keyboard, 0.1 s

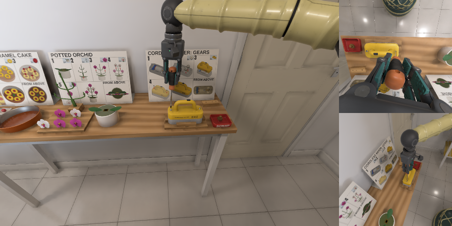R 11 265 590, -1 100 0, -98 -1 21, 30. Camera 515, 0 61 79, 100 0 0

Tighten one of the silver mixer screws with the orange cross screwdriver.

> f3 w1 x9
